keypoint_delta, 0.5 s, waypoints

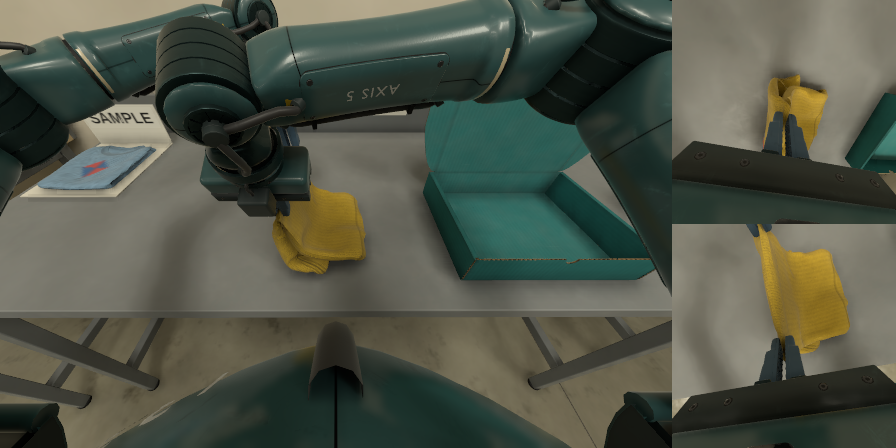R -87 236 271, 0 90 44, 100 0 1, 6. L -86 234 437, 16 99 2, 99 -16 0, 6. Base. Head 0 45. Camera 381, 0 71 71, 100 0 0

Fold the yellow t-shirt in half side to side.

R454546499518502500509499500 L454548503509497495518498495 B500500500
